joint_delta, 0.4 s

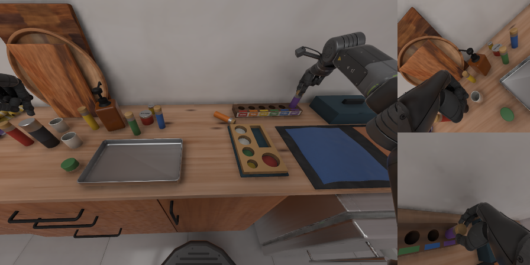R joints 111 35 -97 30 -100 66 -155, 716 -474 117, 0 1 -100, 88 -47 -1, 22, tips 16 26 124, 24 63 125, 6 63 125, -10 43 56, -22 42 51. L joints 101 83 -58 97 89 -89 8, 448 478 193, -1 0 -100, -100 9 1, 0, tips 21 -44 80, 17 -48 125, 6 -44 75, -10 -40 66, -22 -39 60. Torso joints 208. Base. Head 0 37. Camera 144 1 414, 71 0 -70, 0 -100 0

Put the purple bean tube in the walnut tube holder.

R496498501496501497498485t500514497i499492497m500494498r500499500l501500501 L500499500499499500500500t500500500i500500500m500500500r500500500l500501500 B500500500
